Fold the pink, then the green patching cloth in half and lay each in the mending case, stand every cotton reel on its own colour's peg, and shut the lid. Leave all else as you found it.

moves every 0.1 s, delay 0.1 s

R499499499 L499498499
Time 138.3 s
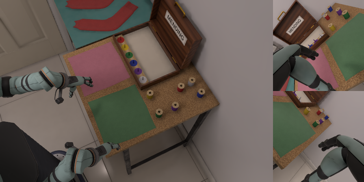C564 R470763305500600500584500554081t513490603i518589604m503590605e405766260 L441759373500600500416500446081t513510603i518411604m503411605e362756376

B502503499
B507509497
B513518495
B519526493
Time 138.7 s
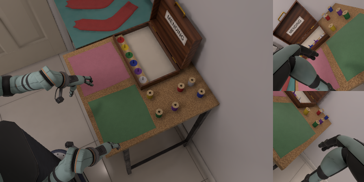C564 R470763308500600501585500553081t513490603i518589604m503590605e405766265 L442758375500600501415500447081t513510603i518411604m503411605e363756381

R499498506 L499501506 B525534491
B530541489
B534546487
B537550486
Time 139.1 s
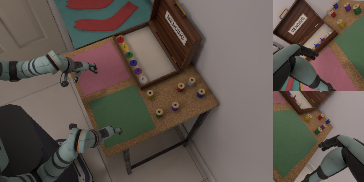C564 R472763324500600500586500551081t513490603i518589604m503590605e406766279 L446759392500600500414500449081t513510603i518411604m503411605e366756396

B539552485
B539552485
B538551485
B536549486
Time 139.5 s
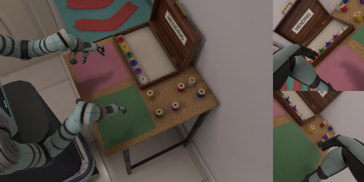C564 R476763348500600500589500546081t513490603i518589604m503590605e407766305 L453759417500600500411500453081t513510603i518411604m503411605e373756423

B533545488
B529539489
B524532491
B519525493
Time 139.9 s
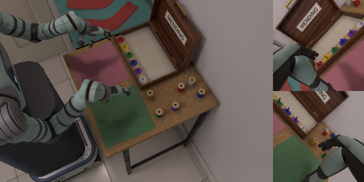C564 R480763367500600499590500543081t513490603i518589604m503590605e410766328 L460759438500600499410500457081t513510603i518411604m503411605e380756447

B512516495
B505507498
hold
hold
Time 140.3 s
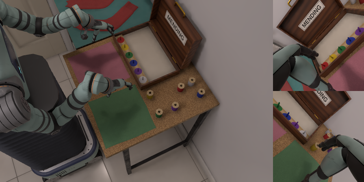C564 R481763373500600500591500542081t513490603i518589604m503590605e411766336 L462759443500600500409500458081t513510603i518411604m503411605e384756456

hold
hold
hold
R500499501
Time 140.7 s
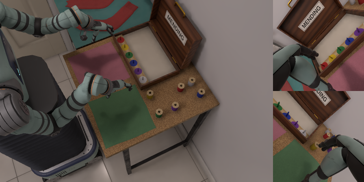C564 R481763372500600500591500542081t513490603i518589604m503590605e411766336 L462759443500600500409500458081t513510603i518411604m503411605e383756456

hold
hold
hold
hold
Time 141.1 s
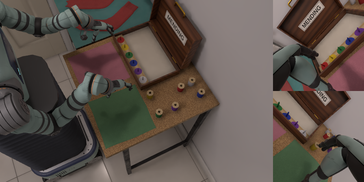C564 R481763372500600500591500542081t513490603i518589604m503590605e411766336 L462759443500600500409500458081t513510603i518411604m503411605e383756456

R500503500e508505489 L500503500e501504500
R500511500e517514476 L500511500e501513500
R499519499e522521469 L499519500e501521500
R500524499500500501500e524522466 L499524499e501525501
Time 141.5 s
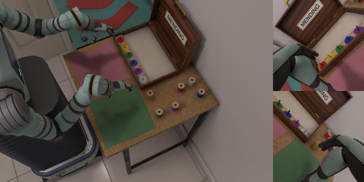C564 R482767372500600499591500542081t513490603i518589604m503590605e414769331 L462763443500600500409500458081t513510603i518411604m503411605e383758456

R500524500e523520470 L500524499500500500500e501525501
R499521500e522518474 L500521500e503524500
R499518500e519517480 L499518500e504524499
R499515499e516517486 L498515500e505524498
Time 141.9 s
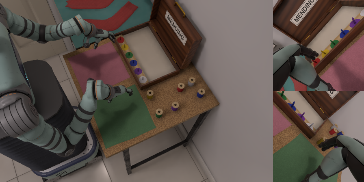C564 R482779372499600499591501542081t513490603i518589604m503590605e426779315 L462775443499600500409499458081t513510603i518411604m503411605e384772456

R498510499e511520498 L498510500e508523496
R499502500501500499500e505514504 L499502499e507515496
hold
hold
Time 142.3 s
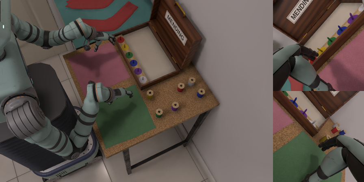C564 R482782372500600500591500542081t513490603i518589604m503590605e429785315 L462778443500600500409500458081t513510603i518411604m503411605e386779455

hold
hold
R495499507t500502501i500498501m500497500 L495500502t500498501i500502501m500503500
R489497516t500508501i500492501m500492500 L489500503t500492501i500508501m500508500
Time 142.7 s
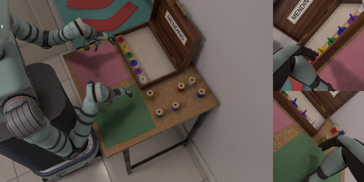C564 R481782373500600500591500542081t513490603i518589604m503589605e429785316 L461778443500600500409500458081t513510603i518411604m503411605e385779455

R483494525t500511501i500489501m500488500e508499515 L482501504t500489501i500511501m500512500
R478493533t500507500i500495500m500490500e518495513 L477502505500500499500t500493500i500505500m500510500
R475497537t500505500i500496500m500495500e520493514 L474505506t500495500i500504500m500505500
R474502538t500503500i500498500m500499500e519493515 L474508506501500500500t500497500i500502500
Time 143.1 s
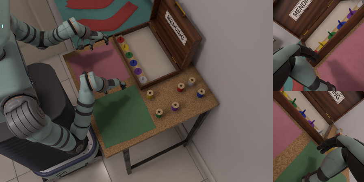C564 R472780387500600500591500542067t513500604i518580605m503578605e434784323 L452779445501600500409501458067t513500604i518420605m504422605e376781457

R476508535t500514501i500490501m500496500e512495515 L476512505t500486501i500510501m500504500
R479513531t500502500i500499500m500499500e504498514 L479515504t500498500i500501500m500501500
R484512523t500499500i500500499 L484512503t500501500i500500499
R490508514i500503499 L489508502i500497499
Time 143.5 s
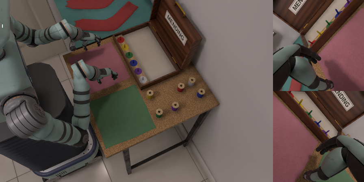C564 R464785401500600500591500542058t513505605i518575606m503576605e436782329 L443785448501600501409501458058t513495605i518425606m504424605e364782461

R495503506
L499500499
hold
hold
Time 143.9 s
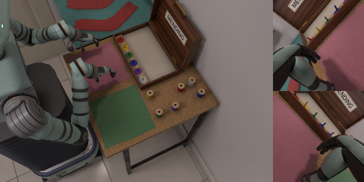C564 R463786403500600500591500542062t513502605i518576605m503577605e436782330 L442786448500600501409501458062t513498605i518424605m504424605e362782461

R499499499500500499500
hold
L499498499
hold
L499498499
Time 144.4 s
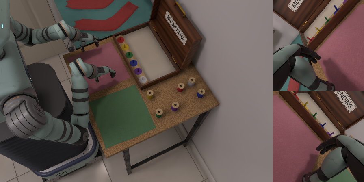C564 R463786403501600500591499542062t513502605i518576605m503577605e436782330 L442786448500600501409501458062t513498605i518424605m504424605e362782461

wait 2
R500505499 L500505499500500499500
R501512499 L500513499
R501516499 L500517499
R500517499 L500518499500501500500
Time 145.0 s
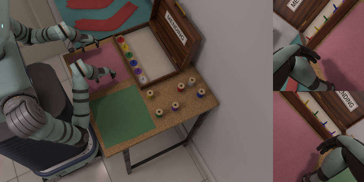C564 R463789403501600500591499542062t513502605i518576605m503577605e437782328 L442789448501600500409501458062t513498605i518424605m504424605e360781462

R500514499 L500514498
R499509499 L499509499
R499507499e505498494 L499508499
R499506499e506497495 L499506500
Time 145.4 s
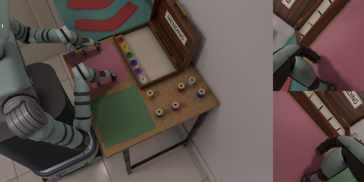C564 R463796402501600500591499542062t513502605i518576605m503577605e439782324 L442796447501600500409501459062t513498605i518424605m504424605e357781464

R499503499e503498497 L499503500
hold
hold
R500502500 L500502500
